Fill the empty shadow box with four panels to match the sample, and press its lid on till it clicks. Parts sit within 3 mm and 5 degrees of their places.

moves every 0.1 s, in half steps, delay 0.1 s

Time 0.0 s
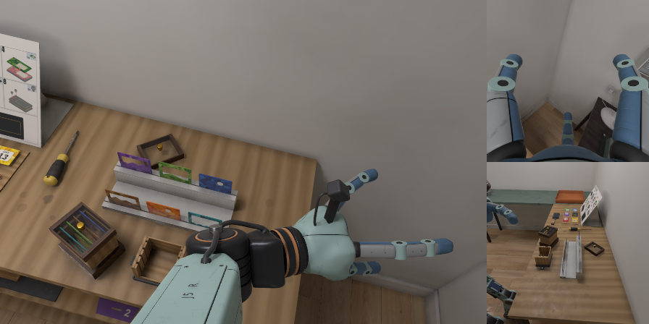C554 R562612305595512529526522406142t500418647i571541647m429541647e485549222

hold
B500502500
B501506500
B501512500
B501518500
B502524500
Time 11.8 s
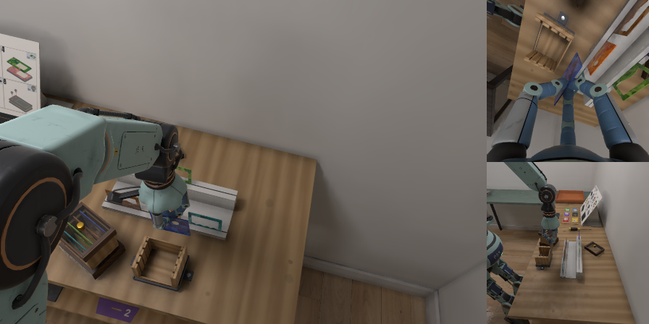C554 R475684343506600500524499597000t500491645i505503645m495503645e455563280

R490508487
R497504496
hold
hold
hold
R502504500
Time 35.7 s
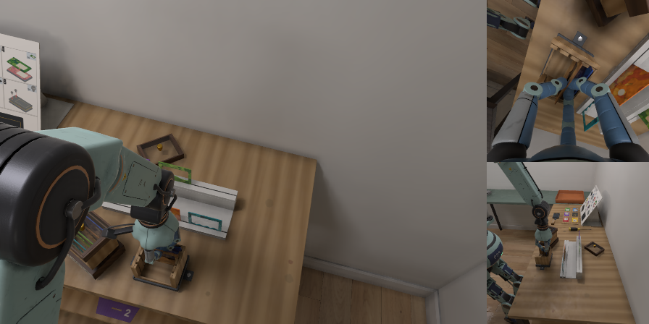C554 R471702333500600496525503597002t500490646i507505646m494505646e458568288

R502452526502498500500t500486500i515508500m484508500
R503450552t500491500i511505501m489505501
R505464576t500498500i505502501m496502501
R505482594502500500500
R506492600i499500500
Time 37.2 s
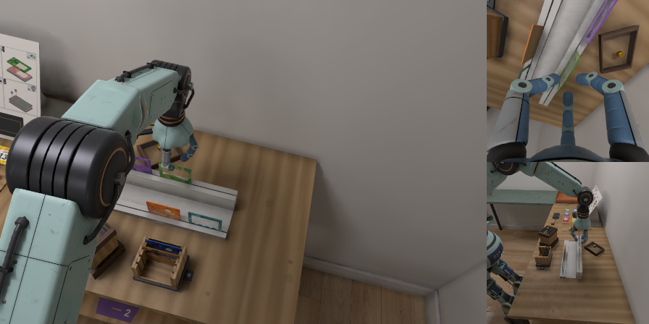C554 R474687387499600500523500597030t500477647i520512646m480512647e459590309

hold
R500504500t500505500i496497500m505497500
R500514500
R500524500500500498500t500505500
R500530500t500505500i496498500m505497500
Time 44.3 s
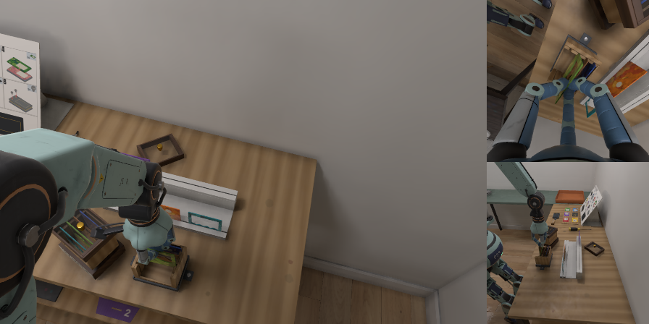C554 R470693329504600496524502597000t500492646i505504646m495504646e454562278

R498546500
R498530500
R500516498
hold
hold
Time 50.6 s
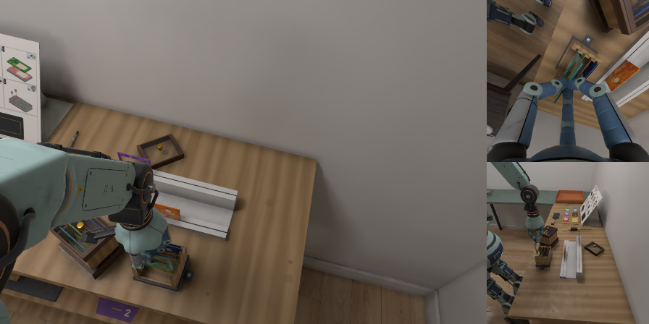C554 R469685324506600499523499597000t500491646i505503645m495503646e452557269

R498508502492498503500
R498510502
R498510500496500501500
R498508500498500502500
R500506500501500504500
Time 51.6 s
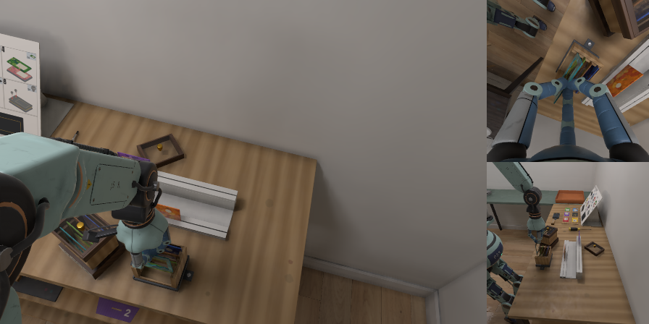C554 R468687325503600495522504597000t500491646i505503645m495503646e453559273

hold
R498490500
R498482500
R500486500
hold
hold
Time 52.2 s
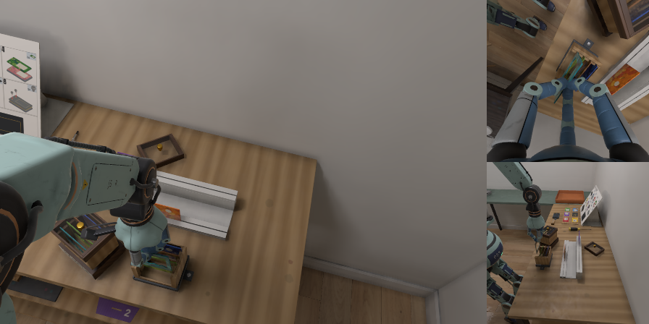C554 R468685325503600495522504597000t500491646i505503645m495503646e452558271

hold
R502502500502500500500
R502506500502500498500
R502508500501500496500
R500510500
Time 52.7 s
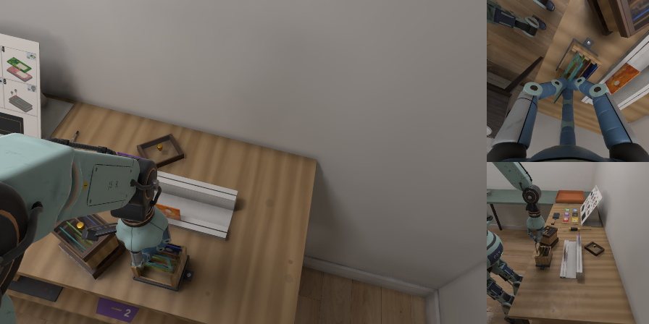C554 R468685325504600496522503597000t500491646i505503645m495503646e452558271

R500510500
R500508498500500502500
R500506500501500506500
R504506499503500508500
R506506499503500506500
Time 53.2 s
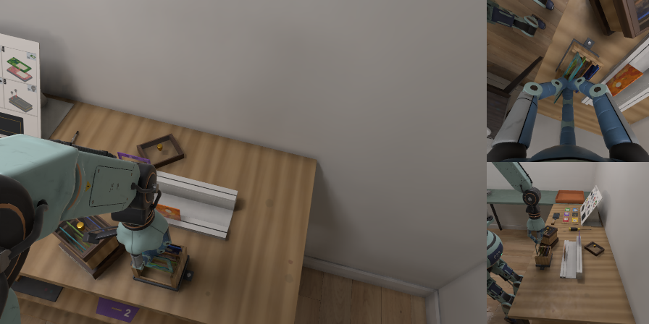C554 R468688325503600497522503597000t500491646i505503645m495503646e453559273

R504504499
R500502500
hold
hold
R500512498498500502500
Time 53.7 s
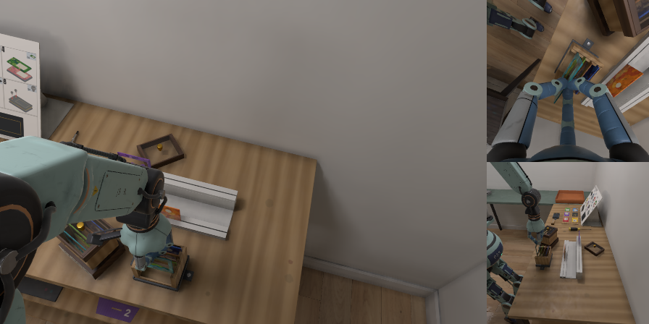C554 R469689325501600498522502597000t500491646i505503645m495503646e454559273

R502526498
R502544500500502502500
R500556500
R500550500500500500500
R500532500
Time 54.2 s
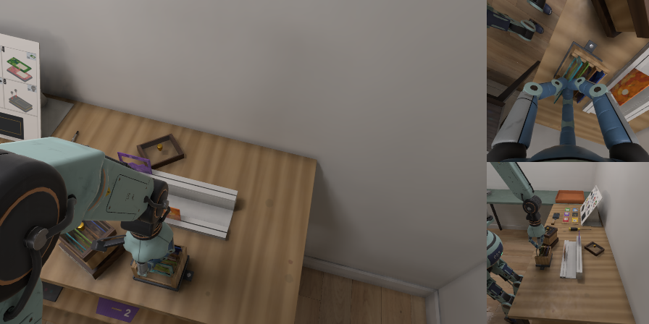C554 R469698324499600497523503597000t500491646i505503645m495503646e456563280

R500516500
hold
hold
R498502500t500518489i478487482m522488482
Rt500506497i492495495m508495495
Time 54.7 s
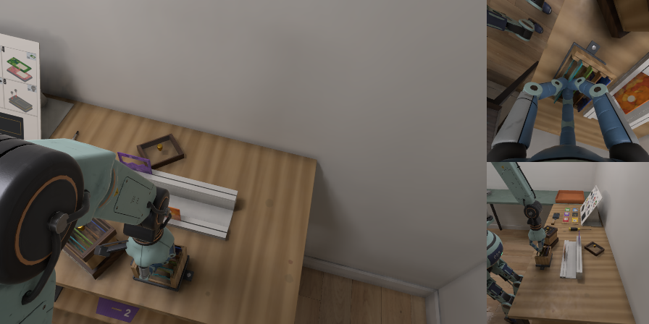C554 R469702324499600497523503597000t500491646i505503645m495503646e457565283

Rt500499500i501500500m499500500
R500496500t500497500i503501500m498501500
R500480498t500495500i504502500m496502500
R498460502t500484499i514508500m485509499
R497438525504498499500t500485500i515508500m483510499
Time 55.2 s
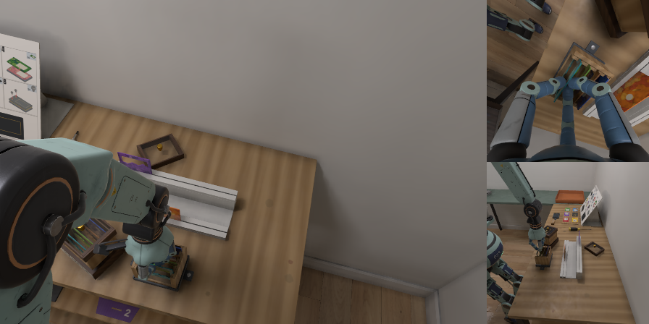C554 R469699324499600497523503597006t500486646i508505646m491505646e457564282

R495426551506496499500t500491500i512507501m487508500
R491442578506494499500i506503501m495503501
R487464599506496499500
R487486609506496499500
R485496613506496499500
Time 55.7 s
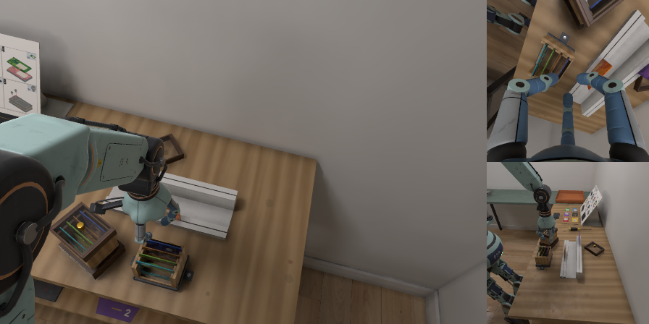C554 R467685344500600502519498598034t500474646i521512647m478513647e454562279

R485500611506498499500
R485502611506496499500
R487504611506496499500
R487504611508496501500
R487504611508496501500
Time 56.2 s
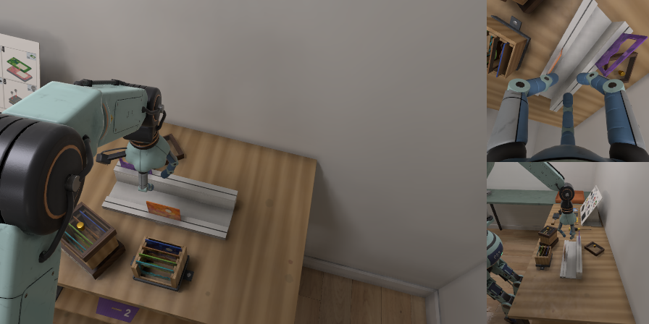C554 R463685374501600506516494599034t500475646i521512647m478513647e453574296

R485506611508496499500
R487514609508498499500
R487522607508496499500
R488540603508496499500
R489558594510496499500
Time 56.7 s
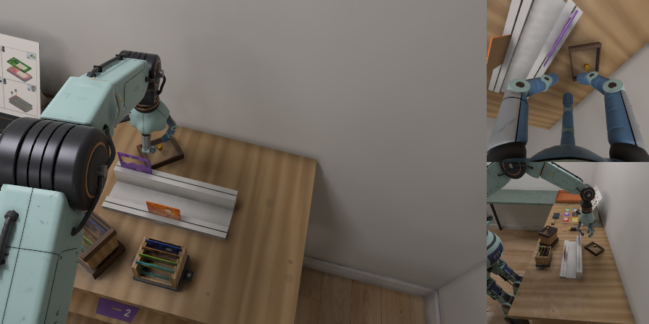C554 R460688404501599512512488599034t500475646i521512647m478513647e452595313

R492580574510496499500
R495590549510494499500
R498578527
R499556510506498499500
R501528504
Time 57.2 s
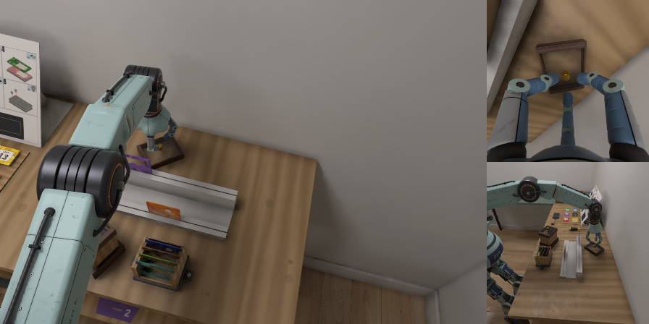C554 R458708418502598517509483598034t500475646i521512647m478513647e450621324

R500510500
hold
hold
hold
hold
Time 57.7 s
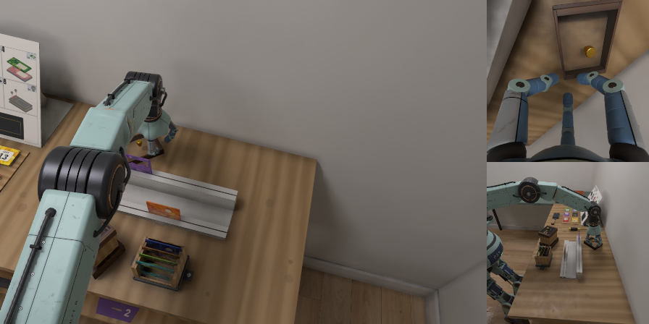C554 R458710418502598519508481598034t500475646i521512647m478513647e450622324

hold
hold
R482498504502496500500
R461498508504494501500
R435496511504490501500
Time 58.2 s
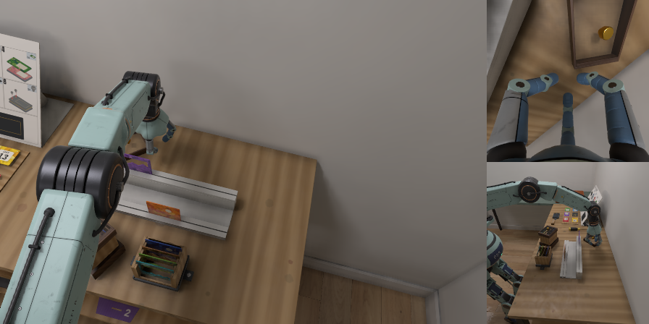C554 R455710419501598520507480598034t500475646i521512647m478513647e450622324

R419496515506486499500
R427496514506488499500
R451498509504492499500
R477498505
hold
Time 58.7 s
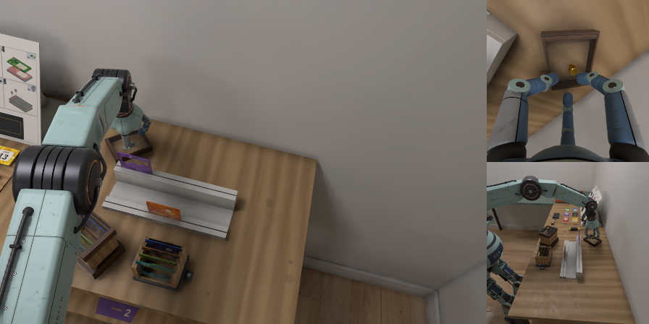C554 R439709422500597524498476597034t500475646i521512647m478513647e442622325

hold
R492500501502498502500
R484502504
R482502504502498500500
R484502504504498499500
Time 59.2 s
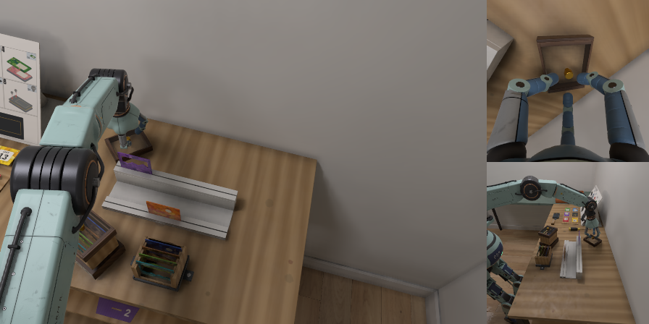C554 R436710423499597525497475597034t500475646i521512647m478513647e441622325

R490498503
hold
hold
R502514498498500500500t500504500i496498500m504497500
R502524498
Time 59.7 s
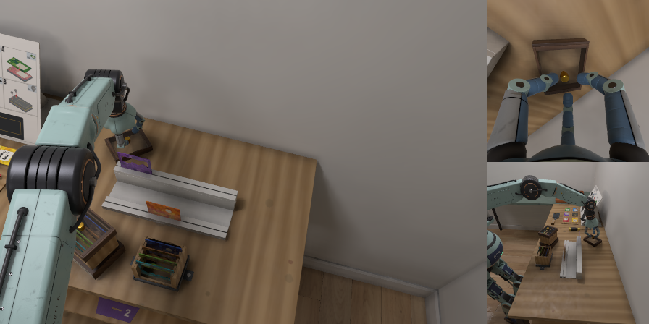C554 R435710424499596527496473596034t500475646i521512647m478513647e439622325

R500528500t500504500i496497500m504497500
R500526500t500504500i495497500m505498500
R500516500t500504500m505498500
Rt500504500i495498500m505498500
R500504502t500503501i495497500m505497500
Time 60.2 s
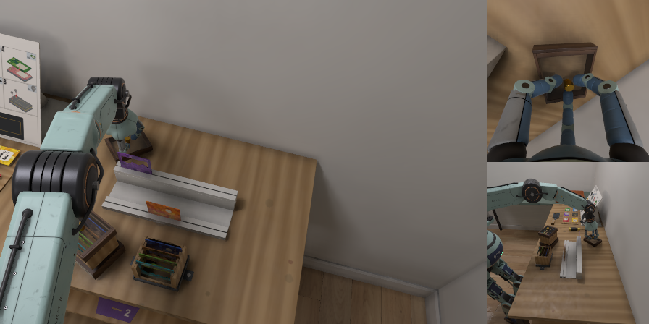C554 R435715423499597526496474597019t500482646i515509647m485509647e439626325

Rt500503501i495497500m504497500
Rt500503501i499499500m502498500
Rt500504500i500500499m500500499
Rt500501500i497498499m503499499
Rt500509496i484491492m515492492
R500498502t500517490i473485482m526485483
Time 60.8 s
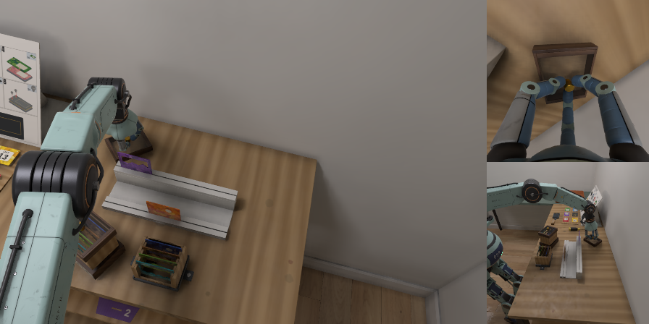C554 R435715423499597526496474597013t500487647i513508647m487508647e439626325

R500484502t500523485i467481473m532481474
R500460500500502500500i468482474m531483475
R500428500500510500500i468483474
R500406498500516500500
R501394494498518500500
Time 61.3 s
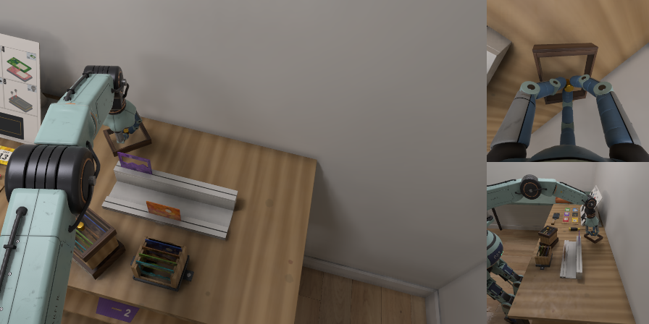C554 R435704424500597526501474597009t500488645i512506647m488506646e439621324

R504396485498518500500
R512400470498520500500
R517410451498524500500
R527428432498524500500
R533448415498524500500
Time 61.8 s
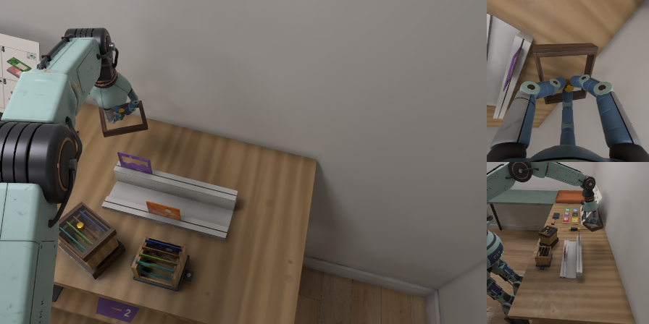C554 R438678415505597525520475595009t500488645i511506647m488506646e440600317

R537470404496522501500
R539486400496520501500
R540498399496518501500
R540502397496518501500i468484474m532484475
R538502398498518500500
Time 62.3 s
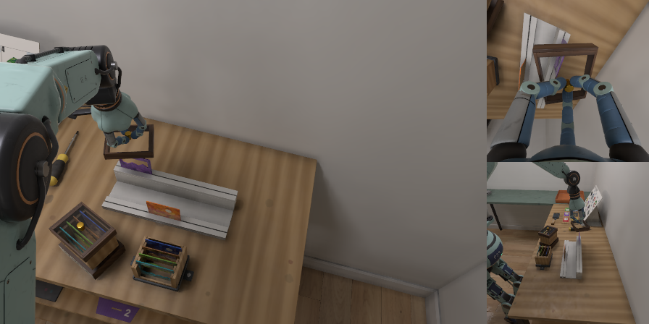C554 R448672389508597522538476589009t500488645i511506647m488506646e444576298

R540500397498518500500
R540502397496518501500
R539502400496518501500
R539502400496518501500
R539500400496518501500
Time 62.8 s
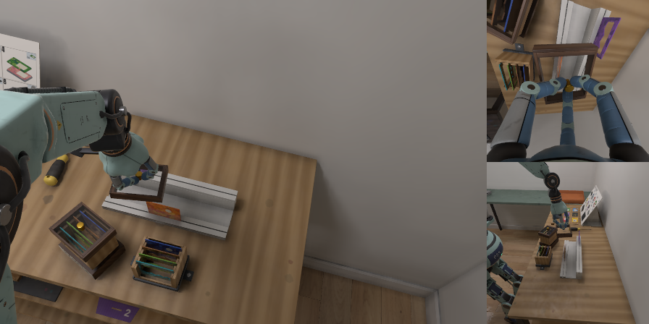C554 R459673361511597520553477582009t500489645i511506647m489506646e448562280

R538500398498518500500
R539504400498518498500
R537514404496516499500
R533528417496514501500
R521560451498510500500
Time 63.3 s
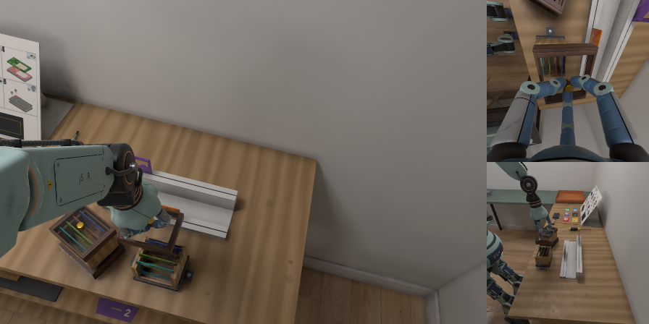C554 R469675334514598516565479573009t500489645i511506647m489506646e449554262

R508584483
R500578500
R498554500t500521487m532485475
R500524500
R500506498
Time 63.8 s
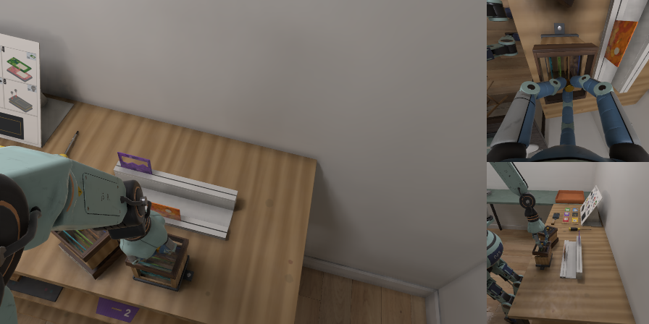C554 R470692329514598515567479571009t500489645i511506647m489506646e452558272

hold
hold
R500500502
R500504502501498496500
R498508502503498494500
R496510503
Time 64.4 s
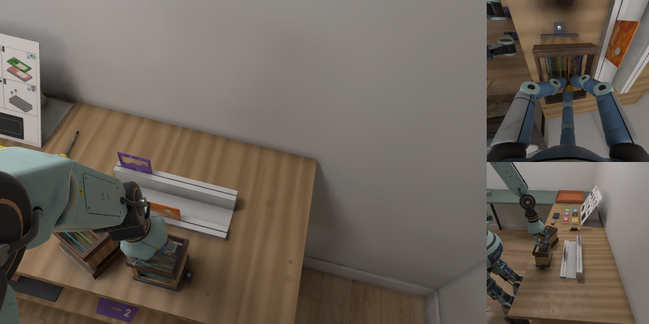C554 R471693330516598516567478571009t500489645i511506647m489506646e452559273

R498510500
R500512500i467485474
R500512500
R500510500
R500510500
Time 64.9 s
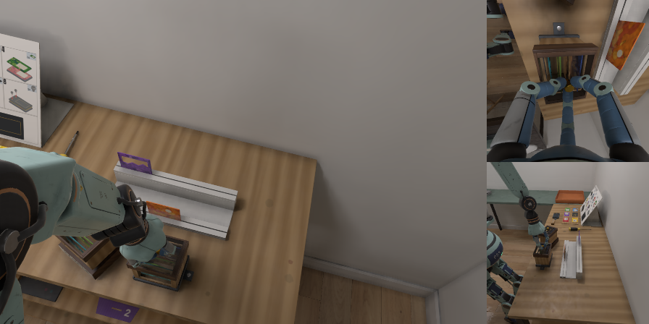C554 R470696330517597517566476571009t500489645i511507647m489506646e452560276

R500512500
R500512500
R500512500t500520487m533486475
R500516500
R500516500
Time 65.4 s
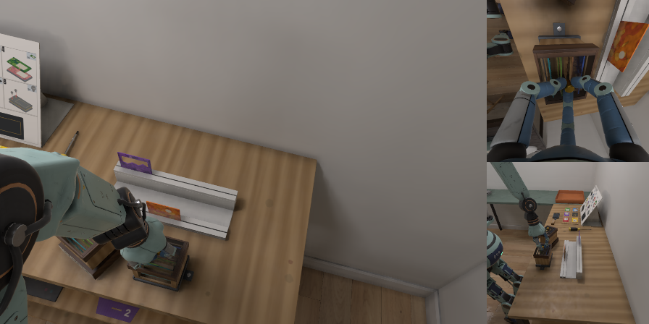C554 R470698330517597517566476571009t500489645i511508647m489507646e452561278

Rt500520488i470480475m531481476
hold
hold
R500508502t500510495i483489490m517490490
R500504502t500501500i499500500m501500500
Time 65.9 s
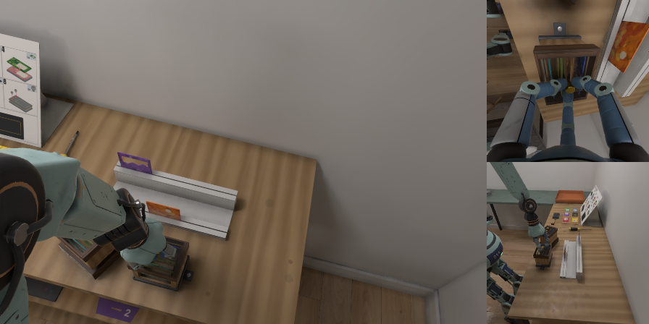C554 R470698330517597517566476571009t500490644i511509647m488507647e452561278

R500502502t500498500i502501500m499502500
R500496502t500496500i503502500m497502500
R500482502t500488500i510505499m491505499
R500466500500500498500t500478501i518508499m483510499
R498448498499500490500t500482501i515506499m485508499
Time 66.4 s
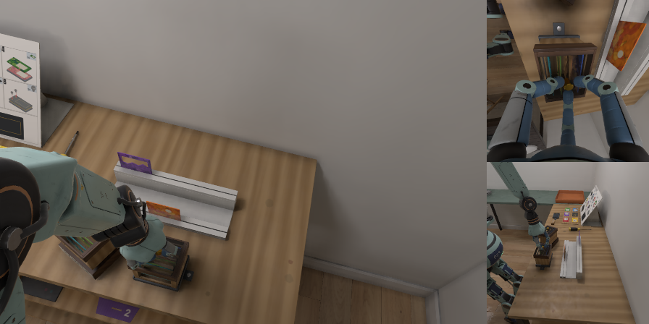C554 R470695330517597517566476571023t500482645i516512647m483511647e452560276

R497434496497502480500t500489502i509503500m491505500
R495432493496502472500m498501500
R493438491495504466500
R493442491495504462500
R494448489496504460500
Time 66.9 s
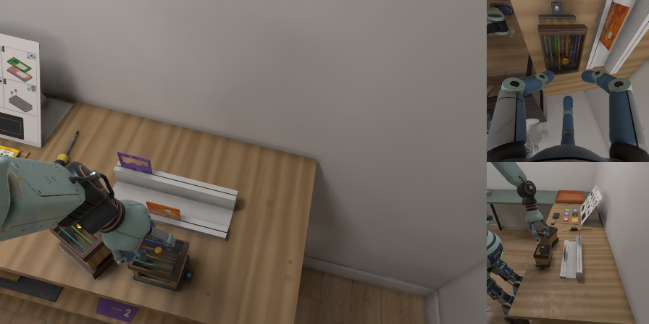C554 R470678328539591513560463571050t500467647i528517647m471517646e447555265

R494454485496504460500
R491460481495504462500
R491468477495504464500
R491474477495504466500
R493482481496502474500
